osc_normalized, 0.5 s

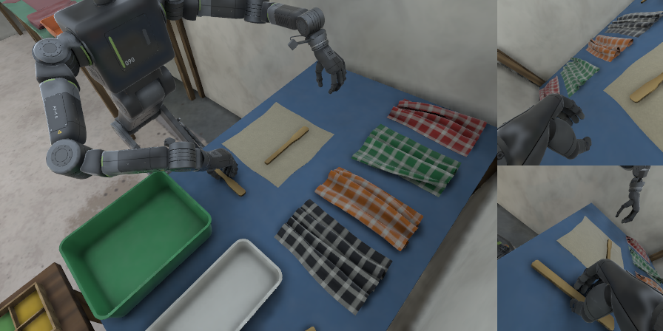R 508 -81 16, 0 0 -100, 4 100 0, 18, tips 16 28 124, 21 61 126, 4 61 125, -13 59 122, -28 58 109. L 599 391 101, 0 0 -100, -99 14 0, 35, tips 15 -22 125, 21 -71 126, 4 -71 125, -12 -72 122, -27 -74 109. Base. Camera 999 -369 740, -48 39 -79, 74 66 -12

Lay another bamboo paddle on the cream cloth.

[-0.002, 0.026, 0.173, -0.004, 0.003, -0.062, 0.94, 0.000, 0.000, 0.000, 0.000, 0.000, 0.000, 0.000, 0.000, 0.000, 0.000, 0.000, 0.000, 0.000, 0.000, 0.000, 0.000, 0.000, 0.000, 0.000, 0.000, 0.000, 0.28, 0.000, 0.000, 0.000, 0.000, 0.000, 0.000, 0.000, 0.000, 0.000, 0.000, 0.000, 0.000, 0.000, 0.000, 0.000, 0.000, 0.000, 0.000]
